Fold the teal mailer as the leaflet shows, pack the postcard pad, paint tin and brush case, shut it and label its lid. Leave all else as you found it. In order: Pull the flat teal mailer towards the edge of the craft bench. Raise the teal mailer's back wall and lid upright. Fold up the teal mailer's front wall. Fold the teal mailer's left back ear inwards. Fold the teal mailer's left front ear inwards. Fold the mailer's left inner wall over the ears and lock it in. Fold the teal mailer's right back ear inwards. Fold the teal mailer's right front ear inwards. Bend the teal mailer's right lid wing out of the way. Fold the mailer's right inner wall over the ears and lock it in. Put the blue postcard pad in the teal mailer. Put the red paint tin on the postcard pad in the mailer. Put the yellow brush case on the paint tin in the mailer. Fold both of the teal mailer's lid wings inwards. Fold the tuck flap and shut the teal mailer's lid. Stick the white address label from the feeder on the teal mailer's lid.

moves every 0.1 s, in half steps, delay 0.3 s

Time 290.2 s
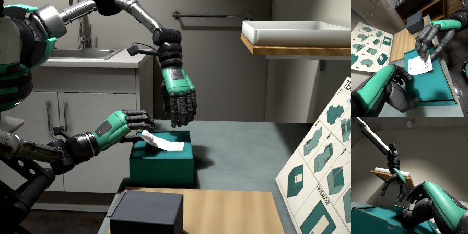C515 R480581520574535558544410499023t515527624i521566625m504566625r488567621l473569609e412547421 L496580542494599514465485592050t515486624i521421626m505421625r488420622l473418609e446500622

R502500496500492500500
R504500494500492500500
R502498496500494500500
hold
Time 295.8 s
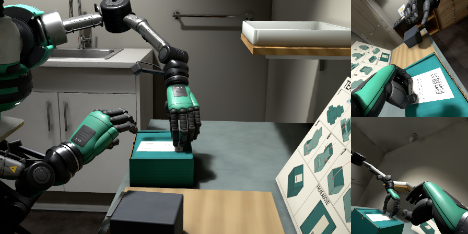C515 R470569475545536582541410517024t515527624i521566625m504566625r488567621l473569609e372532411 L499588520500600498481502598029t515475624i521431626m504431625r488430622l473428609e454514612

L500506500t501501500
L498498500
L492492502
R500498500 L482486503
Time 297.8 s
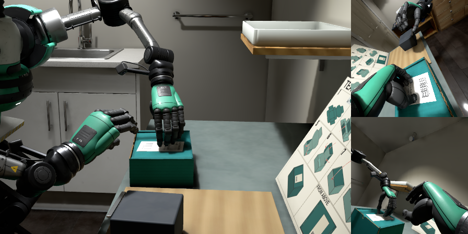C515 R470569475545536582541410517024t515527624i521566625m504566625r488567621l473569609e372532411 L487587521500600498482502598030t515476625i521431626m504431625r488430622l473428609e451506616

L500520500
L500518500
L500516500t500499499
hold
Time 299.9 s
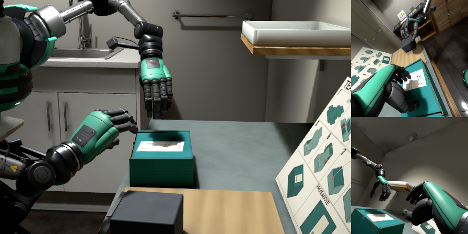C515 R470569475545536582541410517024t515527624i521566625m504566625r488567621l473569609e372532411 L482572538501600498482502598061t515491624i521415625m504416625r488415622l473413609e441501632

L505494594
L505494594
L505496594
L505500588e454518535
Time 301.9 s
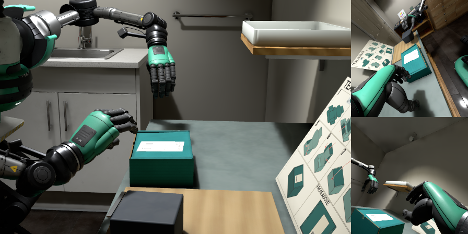C515 R470569475545536582541410517024t515527624i521566625m504566625r488567621l473569609e372532411 L484569578501600498482502598061t515491624i521415625m504416625r488415622l473413609e419513657

done
